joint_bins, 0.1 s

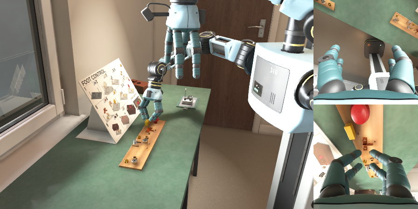R joints 106 76 -122 107 -82 56 62, 470 -317 74, 19 27 -95, -81 59 1, 18, tips 19 -17 131, 19 17 131, -19 17 131, -19 -17 131. L joints 149 25 -127 71 -41 105 -56, 469 187 452, 0 0 -100, 0 -100 0, 112, tips 19 66 131, 19 -66 131, -19 -66 131, -19 66 131. Torso joints 576. Base. Camera 629 797 617, -16 -91 -39, -99 16 2

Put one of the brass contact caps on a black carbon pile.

126 127 128 127 127 126 128 42 128 128 128 128 128 128 128 128 128 128 128 128 128 128 128 128 128 128 128 255 128 128 128 128 128 128 128 128 128 128 128 128 128 128 128 128
